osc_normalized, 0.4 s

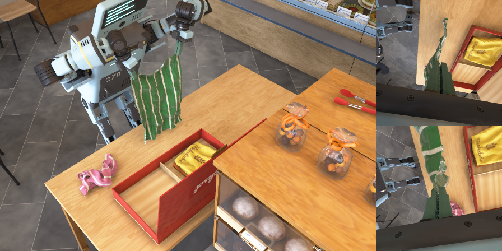R 411 -112 453, 0 26 -97, 100 -1 0, 2. L 409 159 452, 0 -26 -97, 100 0 0, 2. Base. Camera 1579 -834 1433, -54 48 -69, 68 73 -2

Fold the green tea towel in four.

[-0.205, -0.025, -0.011, 0.000, 0.000, 0.000, 0.90, -0.208, -0.005, -0.014, 0.000, 0.000, 0.000, 0.90, 0.000, 0.000, 0.000]
